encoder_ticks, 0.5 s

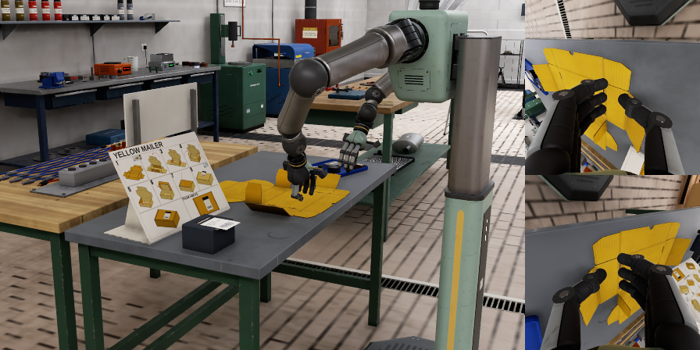R joints 71 70 -116 114 -26 1 30, 389 -218 96, 11 55 -83, -8 84 54, 16, tips 0 -18 145, 23 16 147, 0 16 146, -23 16 146. L joints 60 68 -104 116 -28 -5 31, 383 193 90, 13 -54 -83, 6 84 -54, 16, tips 0 18 145, 23 -16 146, 0 -16 147, -23 -16 147. Torso joints 876. Base. Camera -503 2035 661, 48 -85 -24, -87 -49 0
2853,2839,732,3341,1754,2064,2392,16,0,-18,145,23,16,147,0,16,146,-23,16,146,2729,2826,861,3364,1732,1996,2402,16,0,18,145,23,-16,146,0,-16,147,-23,-16,147,876,0,0,2048

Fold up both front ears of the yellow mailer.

2787,2779,725,3282,1808,2037,2375,17,0,-18,145,23,16,147,0,17,147,-23,16,146,2674,2769,850,3299,1781,1974,2372,16,0,18,145,23,-16,146,0,-15,147,-23,-16,146,876,0,0,2048
